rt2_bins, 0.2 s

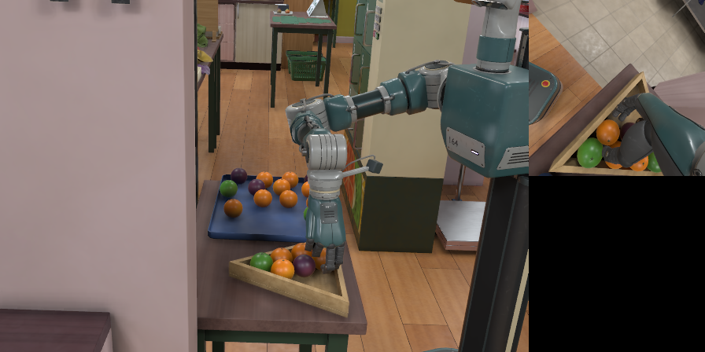R 469 78 821, -9 -48 -87, 14 86 -49, 54, tips 15 12 124, 24 81 125, 7 81 125, -10 40 63, -21 39 57. Camera 973 1044 1419, -33 -87 -37, -94 34 3

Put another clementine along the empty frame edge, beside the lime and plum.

0 128 127 136 128 128 129 110 128 128 128 128 128 128 128 128 128 128 128 128 128 128 128
